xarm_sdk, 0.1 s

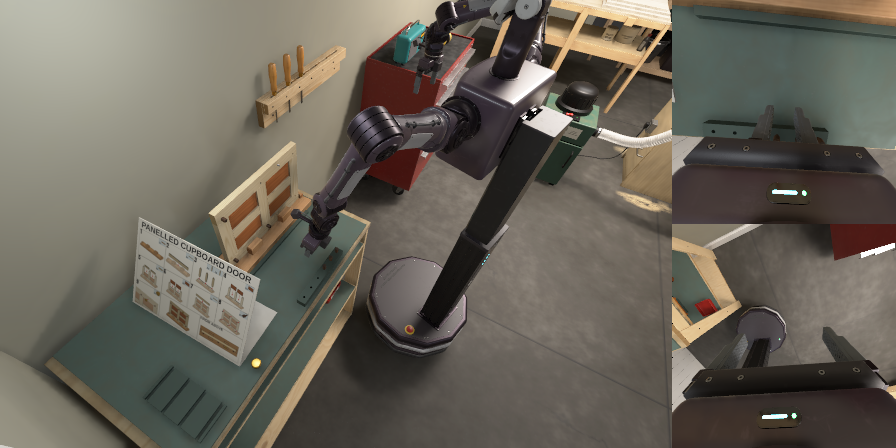R 430 -276 330, 0 0 -100, 0 -100 0, 110. L 257 532 91, 23 6 -97, 25 -97 0, 29. Base. Camera -257 997 1050, 43 -48 -76, -71 -70 5
right.set_servo_cartesian([430.2, -275.6, 330.2, 180.0, 0.1, 0.0])
right.set_gripper_position(850)
left.set_servo_cartesian([257.3, 532.5, 91.4, -179.8, -13.7, 14.5])
left.set_gripper_position(225)
base.move(0.0, 0.0, 0.0)

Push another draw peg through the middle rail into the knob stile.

right.set_servo_cartesian([430.2, -275.5, 330.2, 180.0, 0.1, 0.0])
left.set_servo_cartesian([231.6, 528.5, 94.8, -179.9, -4.4, 14.5])
